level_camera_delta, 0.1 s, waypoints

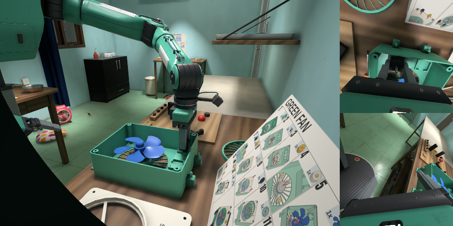R -397 290 511, 28 57 77, 78 -61 17, 110. L 45 311 528, 0 100 0, -33 0 -94, 35. Base. Camera 1153, 0 37 93, 100 1 0

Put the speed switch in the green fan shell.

R500500500500500500500 L500502500499500500490 B500500500
